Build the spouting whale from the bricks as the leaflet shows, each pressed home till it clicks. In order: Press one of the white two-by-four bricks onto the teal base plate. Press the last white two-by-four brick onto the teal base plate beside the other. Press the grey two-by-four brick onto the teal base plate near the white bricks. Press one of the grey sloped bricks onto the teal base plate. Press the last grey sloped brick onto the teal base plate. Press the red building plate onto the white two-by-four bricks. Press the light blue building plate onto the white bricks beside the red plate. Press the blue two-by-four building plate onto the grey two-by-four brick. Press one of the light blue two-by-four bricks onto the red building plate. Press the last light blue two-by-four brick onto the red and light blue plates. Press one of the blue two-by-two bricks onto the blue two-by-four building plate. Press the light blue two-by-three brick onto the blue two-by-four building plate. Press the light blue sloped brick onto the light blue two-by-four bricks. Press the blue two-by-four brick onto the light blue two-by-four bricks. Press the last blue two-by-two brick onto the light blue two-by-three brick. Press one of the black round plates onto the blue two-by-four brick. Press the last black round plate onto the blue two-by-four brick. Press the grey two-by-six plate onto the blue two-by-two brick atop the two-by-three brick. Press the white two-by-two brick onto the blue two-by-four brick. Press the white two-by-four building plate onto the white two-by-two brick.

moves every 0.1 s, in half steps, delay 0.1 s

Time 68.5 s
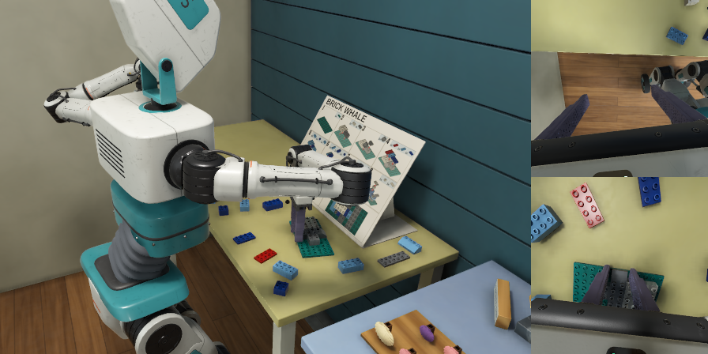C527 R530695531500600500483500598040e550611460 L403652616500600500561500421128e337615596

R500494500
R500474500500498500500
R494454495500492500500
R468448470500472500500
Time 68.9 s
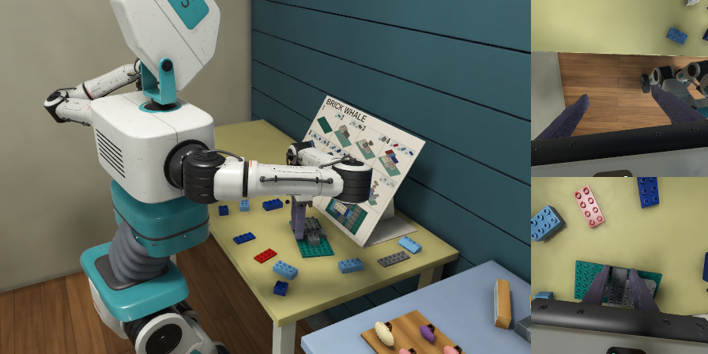C527 R528688530500600500477500597040e550609459 L403652616500600500561500421128e337615596

R438456445500452500489
R423476428500442500500
R419494426500442500500
R435510439497454501500e500500479
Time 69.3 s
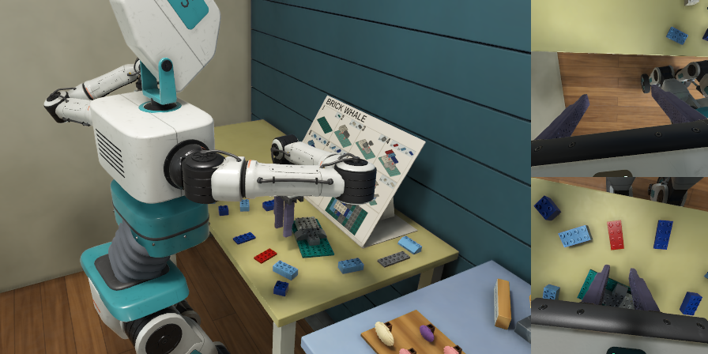C527 R512683514501600501440499580029e551606451 L403652615500600500561500421128e337615596

R454518458497468501500e499502493
R477512479499482502500
R492504494
hold
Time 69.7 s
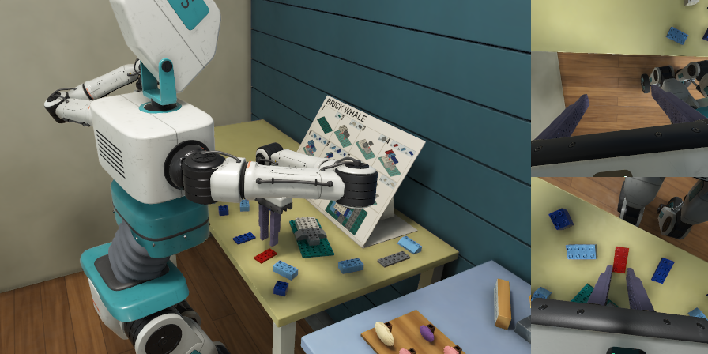C527 R508685510500600501431500572029e550606449 L403652615500600500561500421128e337615596

hold
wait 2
R496520495
R491540491498500499500
R489548490
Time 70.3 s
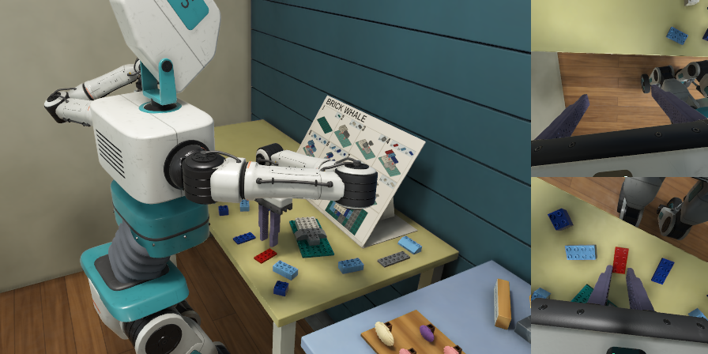C527 R507688510500600500431500573029e550609450 L403652616500600500561500421128e337615596

R492546494
R497528496
hold
R500502500500500500471
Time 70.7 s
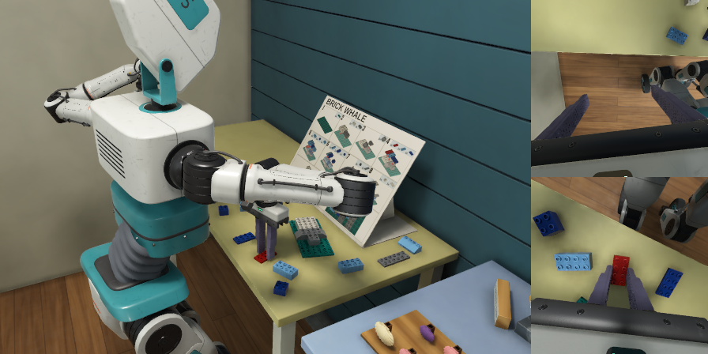C527 R506696509500600500431500573029e550612450 L403652616500600500561500421128e337615596

hold
hold
hold
hold
hold
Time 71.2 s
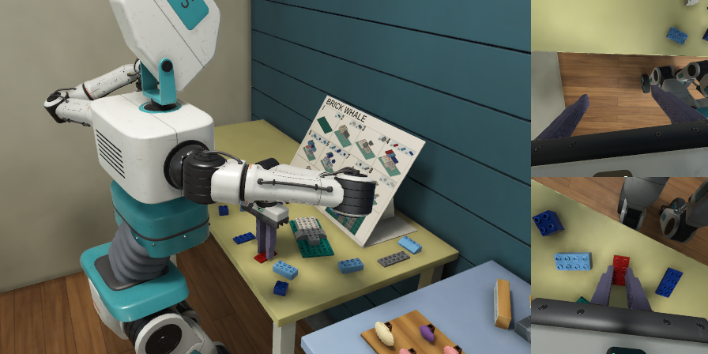C527 R506696509500600500431500573025e550613451 L403652616500600500561500421128e337615596

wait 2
R504482502500504500500
R509458509500510500500
R526444532500520500500
R545446555499528502500
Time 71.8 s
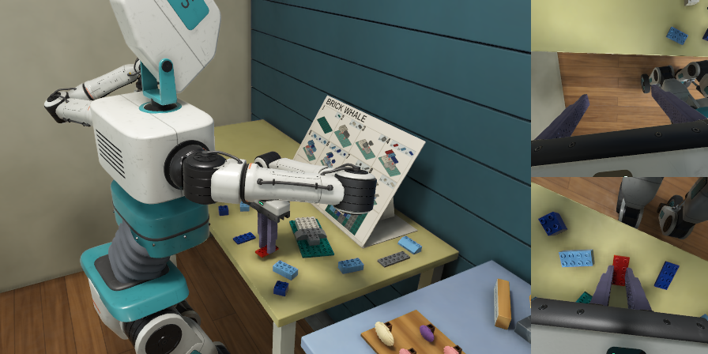C527 R509688512501600500437500578025e551609451 L403652615500600500561500421128e337615596

R558462574499532502500
R567478583500532500500e502486548
R570490586501532498500e499492554
R570498586501532498500e495498556
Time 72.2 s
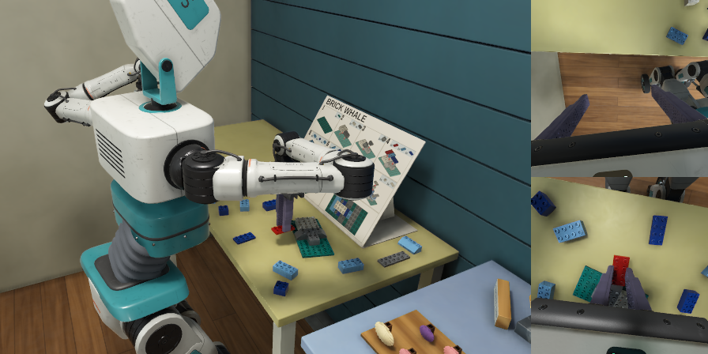C527 R524682532499600499461501592025e550605461 L403652616500600500561500421128e337615596

R569508584501532498500e494502558
R566514580501530498500
R552518561502524496500
R533520540504518497500 L500500500
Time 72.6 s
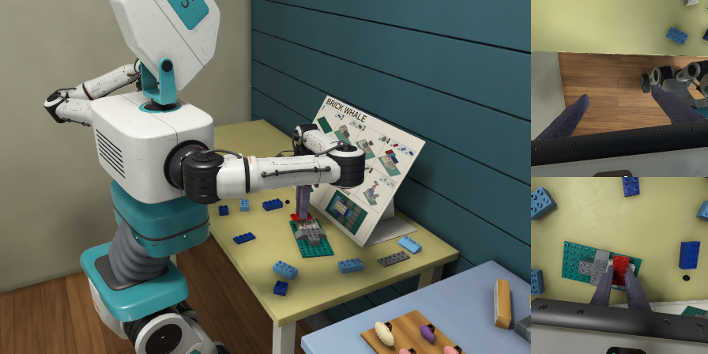C527 R536685546499600498479501598025e548607474 L403652616500600500561500421128e337615596

R517514520
R506506505501502498500
hold
R500500500
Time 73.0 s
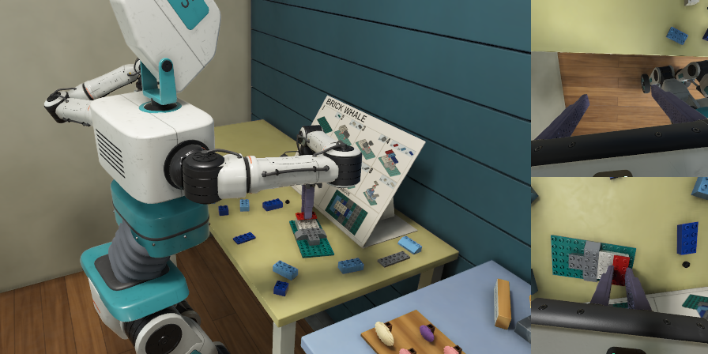C527 R538686549500600500483500599025e548608475 L403652616500600500561500421128e337615596

R500500500
R500504500
R500510500500502500500
R500512500
R500510500
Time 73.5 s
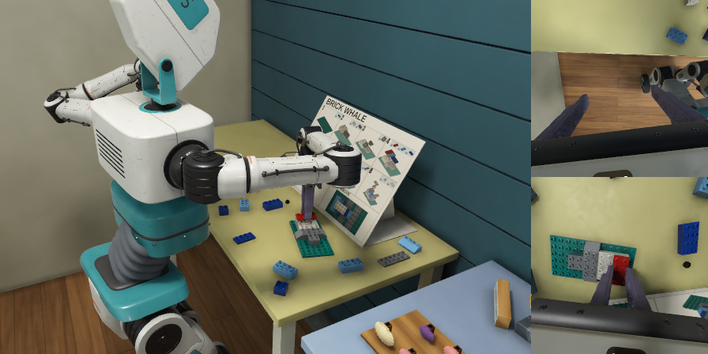C527 R538688549500600500484500599025e548609475 L403652615500600500561500421128e337615596

R499506497501494498500
R497502496500492500500
R502502496500504500500
R505502498500514500500
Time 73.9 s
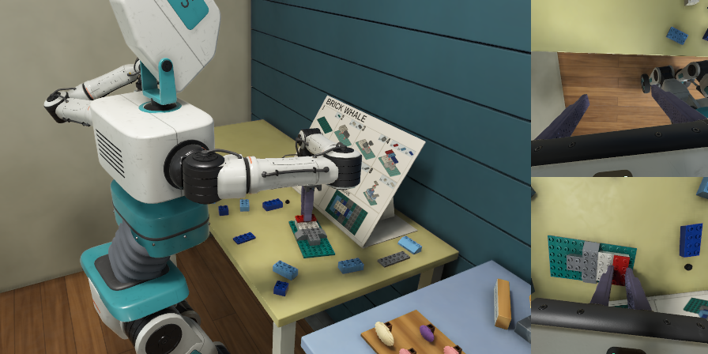C527 R538689548500600500482500598025e548609475 L403652615500600500561500421128e337615596

R505502503500502500500
R502502505500488500500
R495502504500498500500
R493502501500512500500
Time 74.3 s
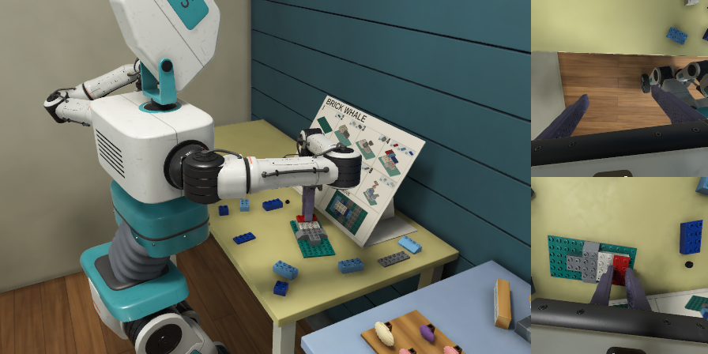C527 R538689549501600500482500598025e548609475 L403652615500600500561500421128e337615596

R496502498500508500500
R501506498500496500500
R503516499
R501526498
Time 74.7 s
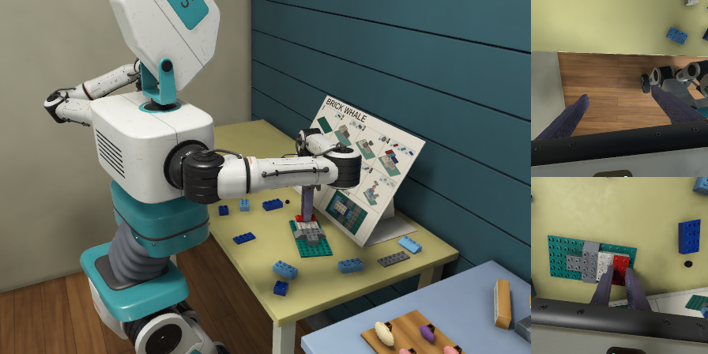C527 R538689549501600500485500599025e548609475 L403652615500600500561500421128e337615596

R501534498
R501534498
R502536496
hold
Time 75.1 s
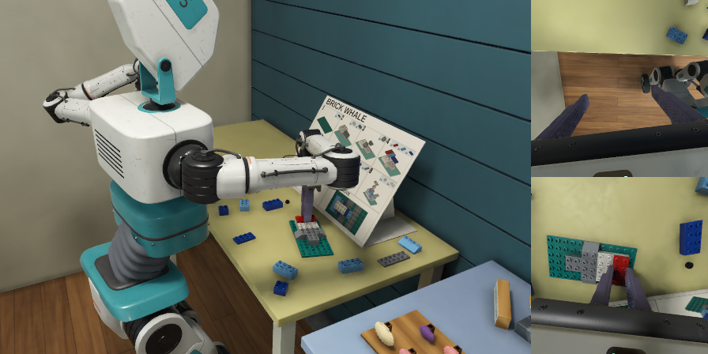C527 R538689549501600500485500599025e548610476 L403652615500600500561500421128e337615595

hold
R502518496
R501502498499498502510
R501500498499498502506
R501500498
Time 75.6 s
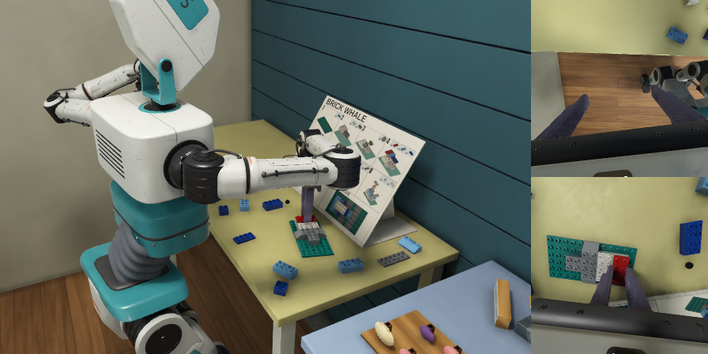C527 R538689549500600500484500599025e548610475 L403653616500600500561500421128e337615596

hold
R499494502500502500500
R491478504500506500500
R477460513500510500500
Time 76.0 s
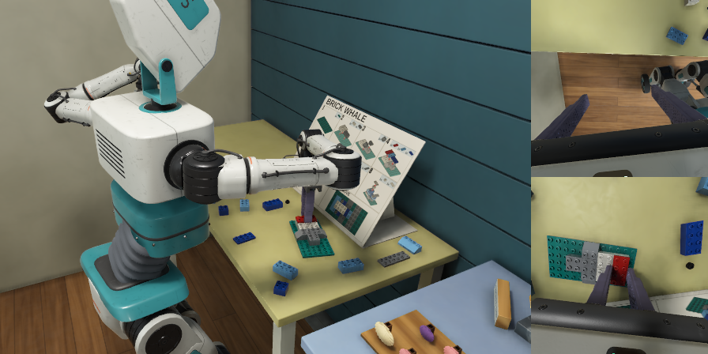C527 R538688549500600500485500599031e548609476 L403652616500600500561500421128e337615596

R444462529500520500500
R413472545500528500531
R398486553500532500500
R395498553500532500500
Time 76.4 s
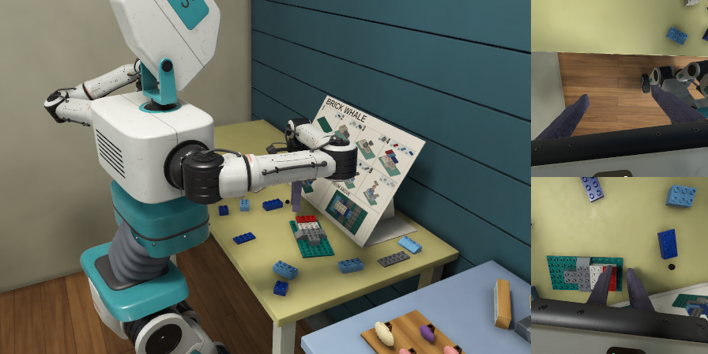C527 R521681557500600500505500600041e544606487 L403652616500600500561500421128e337615596

R395508553500532500500
R401512552502530501500
R420518540502524501500
R448520527502518501500
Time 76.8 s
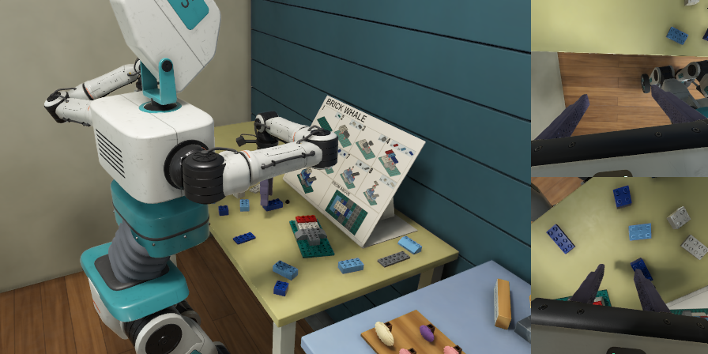C527 R501683567500600500524500597062e535608502 L403652616500600500561500421128e337615596

R473514513500510500500
hold
hold
hold
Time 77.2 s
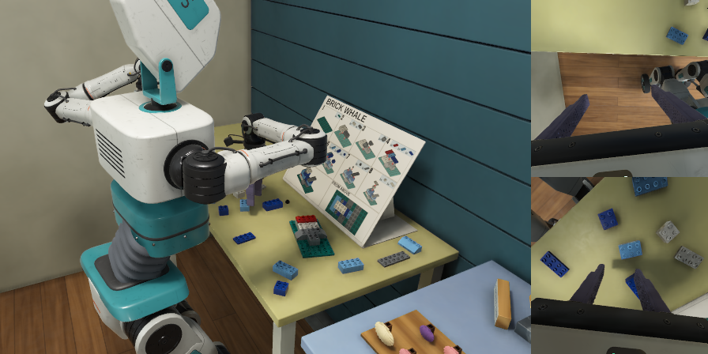C527 R496685569500600499531500595062e532609505 L403652616500600500561500421128e337615596

hold
B500500501
B500500509
B500500523
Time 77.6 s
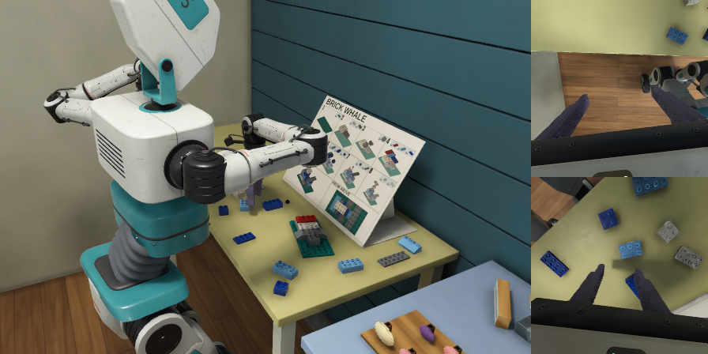C527 R495685570500600500530500595062e532609505 L402652615500600500562500421128e336615595

R499500502 B500500538
L497500501 B500500551
R497500501 B500500561
L498500499 B500500567
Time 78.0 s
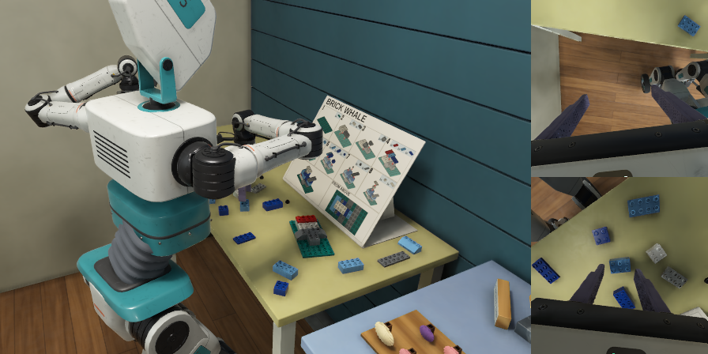C527 R483685580500600500515500599062e529609521 L384652610500600500573500431128e323615580

B500500568
B500500566
B500500559
B500500548
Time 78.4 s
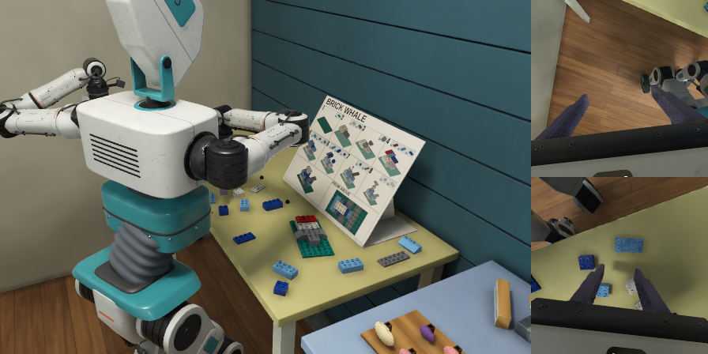C527 R463685590500600500493500600062e522609541 L360652598500600500586500449128e308616557

B500500535
B500500520
R502500501 L502500501
hold
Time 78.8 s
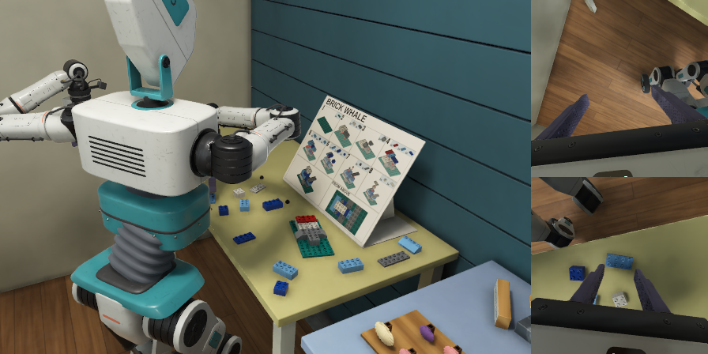C527 R458685592501600500488500599062e518609548 L355652595500600500588500453128e303615549

R503500499 L502500501
hold
hold
hold
R494520499
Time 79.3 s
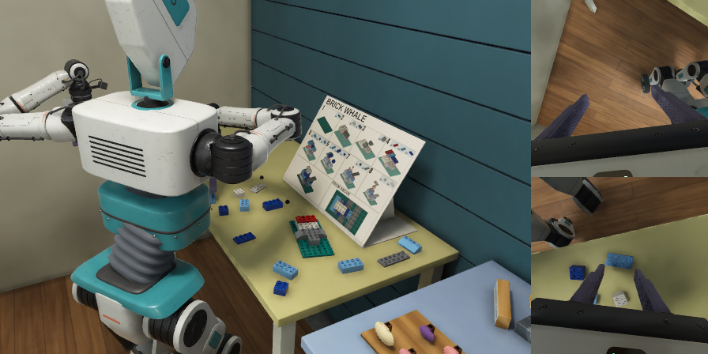C527 R459685592500600500488500599062e519609548 L355652595500600500588500453128e304615550

R488542496
R488550496
R492546498
R496526500
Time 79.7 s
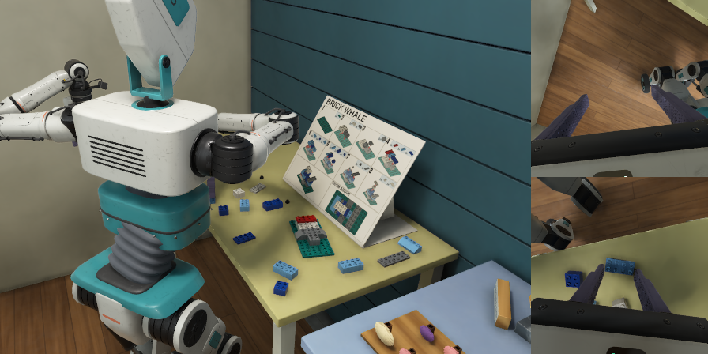C527 R457694591500600500488500599062e517614548 L355652595500600500588500453128e304615550

R498508499
R500500500
R500500500500502500460
R500500500500502500460
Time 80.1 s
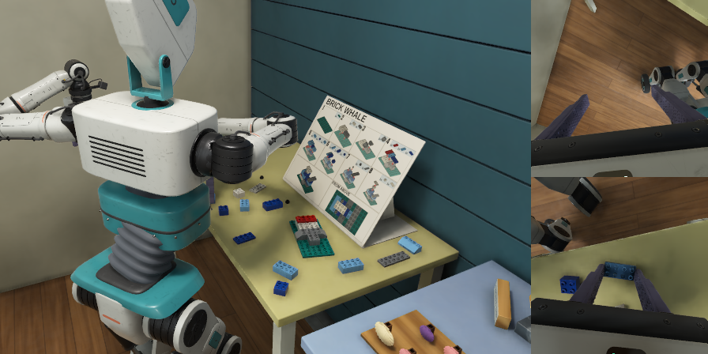C527 R457696591500600500489500599062e516615548 L355652595500600500588500453128e304615550

R500502500500500500460
hold
R500502500500500500490
R500502500500500500490
R500502500500500500490
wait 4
R504488502500506500500
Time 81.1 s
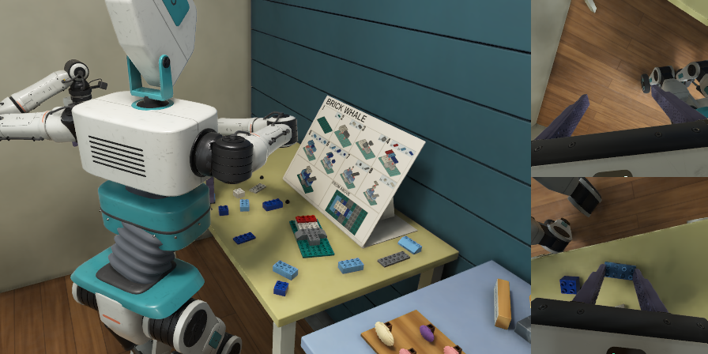C527 R456696591500600500489500599057e516615548 L355652595500600500588500453128e304615550

R507472504500514500500
R516460508500526500500
R522456514500534500500
R522462514500532500500
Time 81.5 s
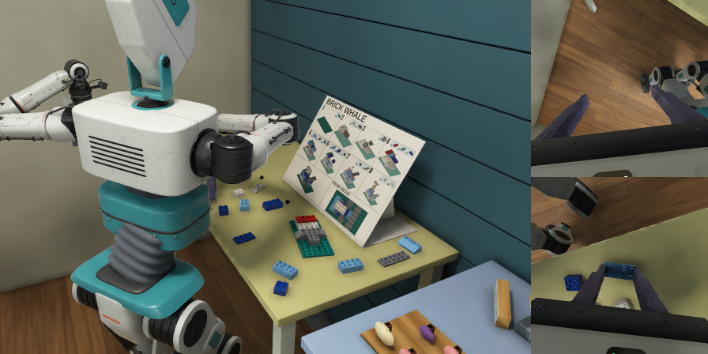C527 R460688593500600500507500600057e519611548 L355652595500600500588500453128e304615550

R519474510500524500500
R510488507500512500500
hold
R500500500500500500500
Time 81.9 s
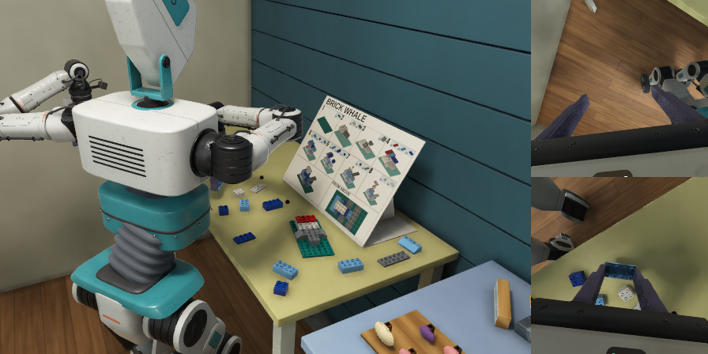C527 R462685594500600500518500598057e520609547 L355652595500600500588500453128e304615550

hold
B500500499
B500500494
B500500484
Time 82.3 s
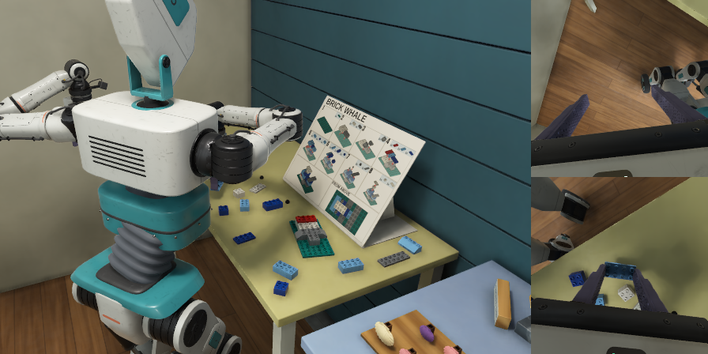C527 R462685594500600500519500598057e520609546 L355652595500600500588500453128e304615550

B500500471
L502500501 B500500460
R503500499 B500500450
L502500501 B500500441
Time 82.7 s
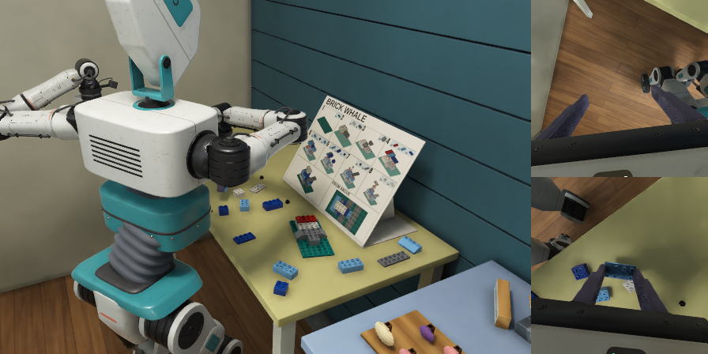C527 R472685590500600500528500596057e526609535 L366652602500600500583500444128e311615564

B500500434
B500500429
B500500426
B500500424
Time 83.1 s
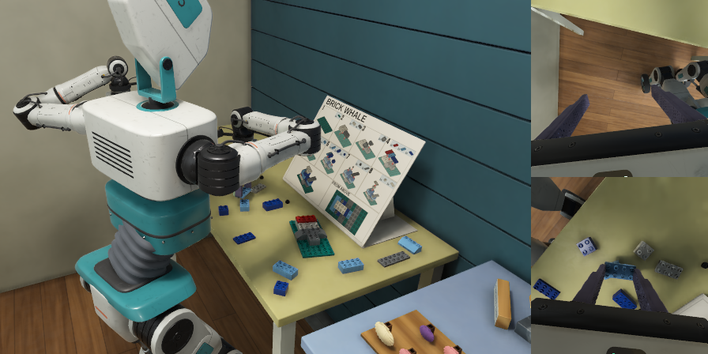C527 R491685579500600500547500588057e532609513 L389652612500600500570500428128e329615588

B500500424
B500500426
B500500430
B500500436
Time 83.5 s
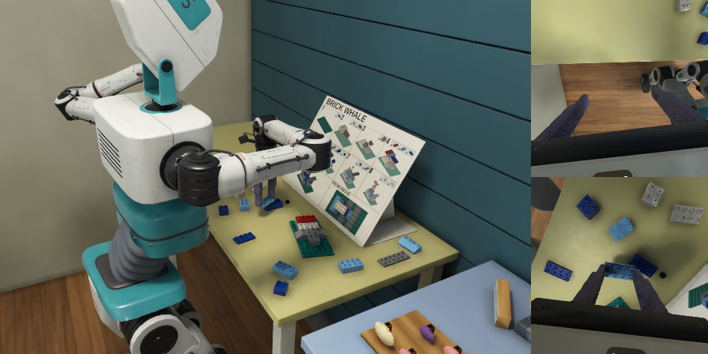C527 R509685562500600500566500575057e534609488 L417652617500600500551500414128e353615607

B500500444
B500500453
B500500463
B500500474
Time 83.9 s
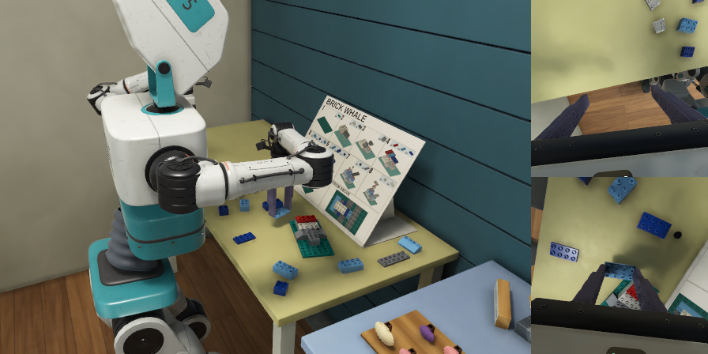C527 R519685546500600500578500562057e531609472 L439652617500600500536500407128e370615617

B500500486
R499500502 L497500501
hold
hold
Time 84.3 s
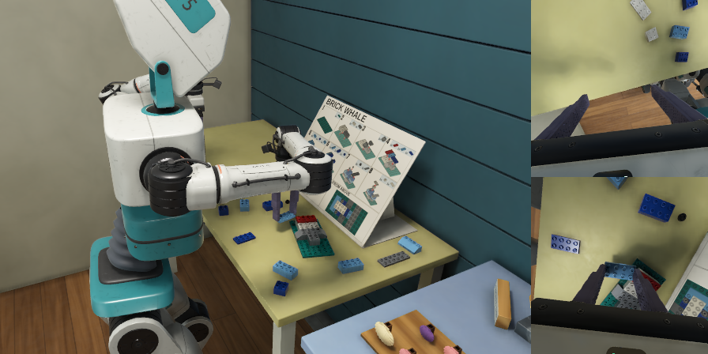C527 R520685544500600500580500560057e531609470 L442652617500600500533500406128e373615618

hold
R521490495500514500500
R545480492500530500500
R573476486500546500500
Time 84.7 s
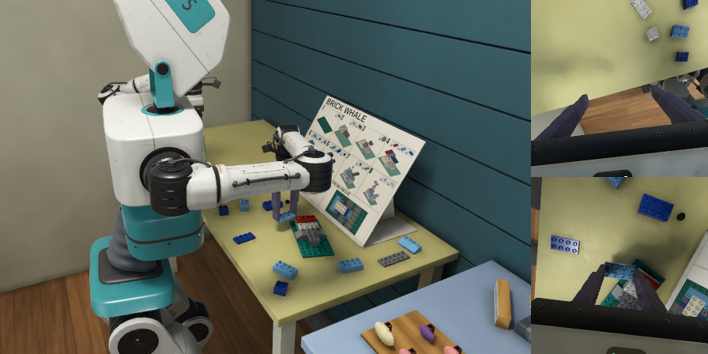C527 R523683543500600500584500554057e531608469 L442652617500600500533500406128e373615618

R587482485500554500500
R567508488500548500500
R538532493499536497500
R515528497499520497500
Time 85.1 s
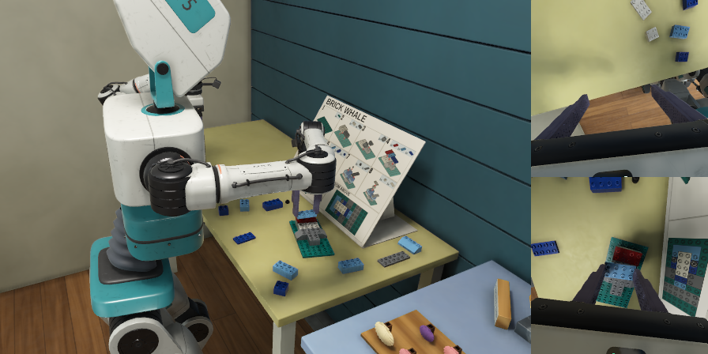C527 R539684541500600499598500518057e532609467 L442652617500600500533500406128e373615618

hold
hold
hold
R499504497500498500500
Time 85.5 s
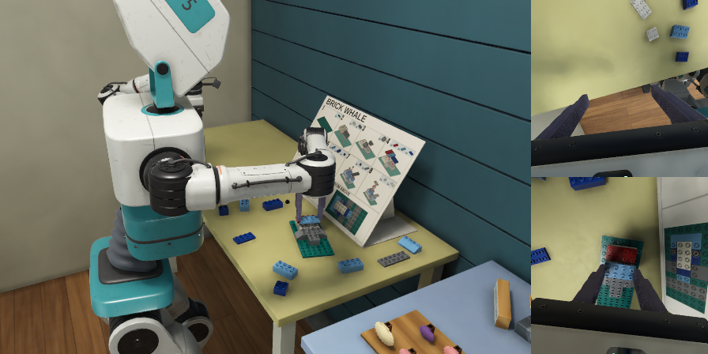C527 R539685541500600500599500515057e532610467 L442652617500600500533500406128e373615618

R499510497
R499516497
R500518500
R499512502
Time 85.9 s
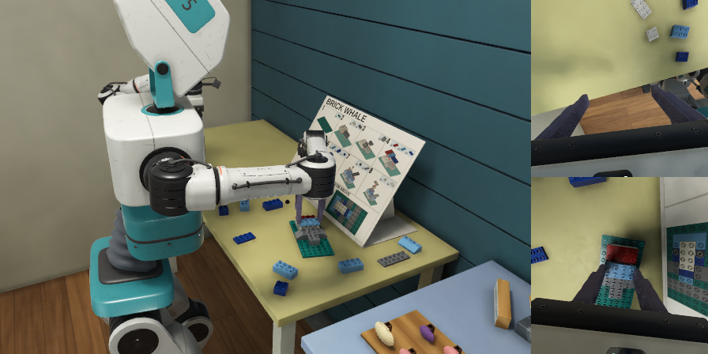C527 R539688540500600499599500516057e532611466 L442652617500600500533500406128e373615618

R498504504
R499502502
R499504502
R497502501
